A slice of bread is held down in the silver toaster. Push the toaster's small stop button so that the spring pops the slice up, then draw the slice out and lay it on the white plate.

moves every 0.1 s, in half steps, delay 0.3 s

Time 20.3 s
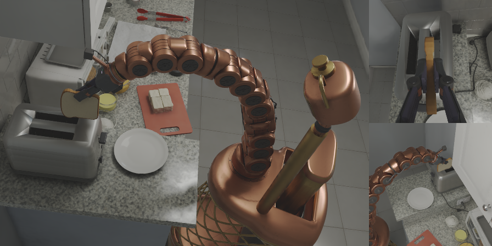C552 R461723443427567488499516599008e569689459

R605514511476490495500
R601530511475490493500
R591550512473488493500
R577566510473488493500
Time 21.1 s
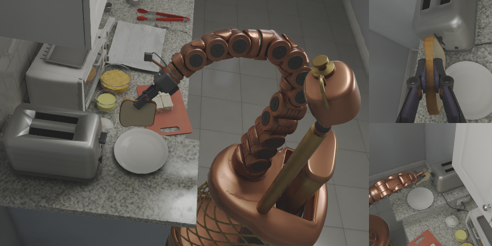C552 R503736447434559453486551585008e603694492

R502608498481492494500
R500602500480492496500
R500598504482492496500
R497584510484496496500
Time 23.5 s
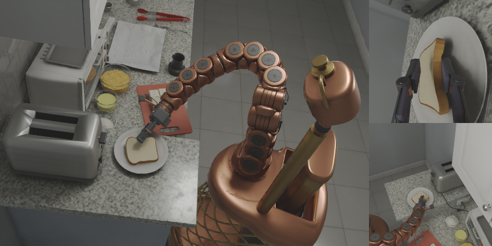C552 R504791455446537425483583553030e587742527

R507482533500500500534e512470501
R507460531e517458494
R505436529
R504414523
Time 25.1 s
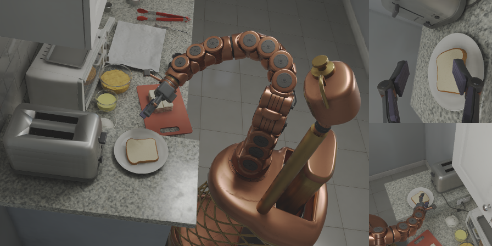C552 R506770467445538425484583554064e595723524

hold
hold
hold
hold
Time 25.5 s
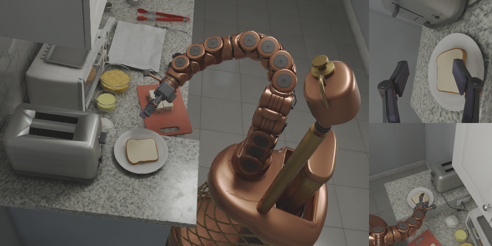C552 R506770467445538425484583554064e595723524

done
